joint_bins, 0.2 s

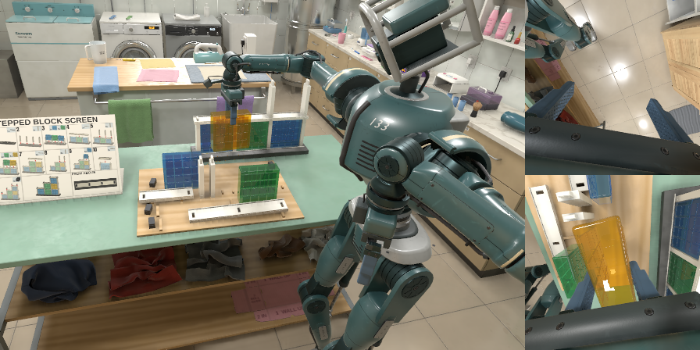R joints 72 93 -69 99 -88 93 -1, 356 -525 290, 0 0 -100, 13 -99 0, 50. L joints 123 89 -95 144 -66 106 -156, 240 302 373, 0 -1 -100, 57 82 -1, 110. Torso joints 483. Base. Camera 588 738 855, -24 -81 -53, -97 24 7

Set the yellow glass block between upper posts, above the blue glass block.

145 152 116 137 133 132 115 92 128 128 128 127 128 128 127 255 127 128 128 128
